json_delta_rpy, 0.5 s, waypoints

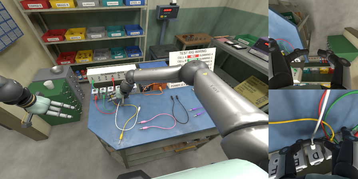R 658 1 879, 37 25 -89, -1 96 26, 1, tips 0 -13 129, 23 82 143, 0 6 131, -23 86 142. L 490 340 1037, 21 -5 -98, 17 99 -1, 21, tips 0 20 129, 23 -101 131, 0 -19 131, -23 -102 129. Base. Camera 133 -13 1515, 68 -13 -72, -19 -98 0

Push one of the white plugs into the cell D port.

{"right": {"position": {"x": 23.3, "y": -0.4, "z": 0.3}, "rotation": {"roll": 0.3, "pitch": -0.3, "yaw": 0.6}, "grip": 0.00, "thumb": {"thumb_x": 0.0, "thumb_y": 7.2, "thumb_z": -3.5}, "index": {"index_x": 0.0, "index_y": -4.0, "index_z": 1.5}, "middle": {"middle_x": 0.0, "middle_y": -12.2, "middle_z": -7.8}, "ring": {"ring_x": 0.0, "ring_y": 2.8, "ring_z": -2.0}}, "left": {"position": {"x": 0.4, "y": 0.0, "z": -0.3}, "thumb": {"thumb_x": 0.0, "thumb_y": 0.2, "thumb_z": 0.1}, "index": {"index_x": 0.0, "index_y": -2.6, "index_z": -2.6}, "middle": {"middle_x": 0.0, "middle_y": 0.6, "middle_z": -0.1}, "ring": {"ring_x": 0.0, "ring_y": -0.1, "ring_z": -0.2}}, "base": {"forward": -0.2, "left": 0.0, "turn_left": 0.0}}
